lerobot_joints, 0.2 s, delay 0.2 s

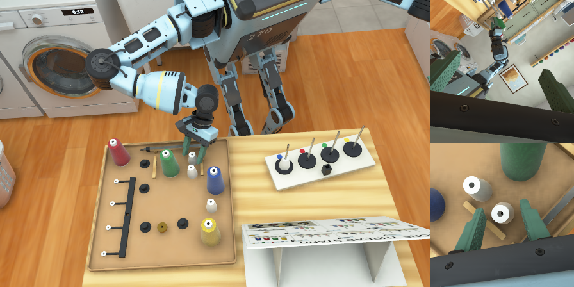R joints 103 85 -97 141 -134 93 122, 353 -436 38, 23 -44 -87, -88 -47 0, 48. L joints 116 28 -57 41 135 -104 51, 616 184 317, -27 -89 -38, 50 -46 73, 110. Torso joints 384. Base. Camera 954 -587 1008, -52 20 -83, 44 89 -6
{"right_j1.pos": 102.8, "right_j2.pos": 85.3, "right_j3.pos": -96.5, "right_j4.pos": 141.0, "right_j5.pos": -134.1, "right_j6.pos": 93.0, "right_j7.pos": 121.9, "right_grip.pos": 44, "left_j1.pos": 115.6, "left_j2.pos": 27.8, "left_j3.pos": -57.5, "left_j4.pos": 41.0, "left_j5.pos": 134.8, "left_j6.pos": -104.2, "left_j7.pos": 51.3, "left_grip.pos": 100, "t1.pos": 384.2, "forward.pos": 0.0, "left.pos": 0.0, "turn_left.pos": 0.0}

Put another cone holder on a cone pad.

{"right_j1.pos": 102.8, "right_j2.pos": 85.3, "right_j3.pos": -96.5, "right_j4.pos": 141.0, "right_j5.pos": -134.1, "right_j6.pos": 93.0, "right_j7.pos": 121.9, "right_grip.pos": 0, "left_j1.pos": 115.6, "left_j2.pos": 27.7, "left_j3.pos": -57.5, "left_j4.pos": 41.0, "left_j5.pos": 134.8, "left_j6.pos": -104.2, "left_j7.pos": 51.3, "left_grip.pos": 100, "t1.pos": 384.1, "forward.pos": -0.1, "left.pos": 0.2, "turn_left.pos": 0.0}
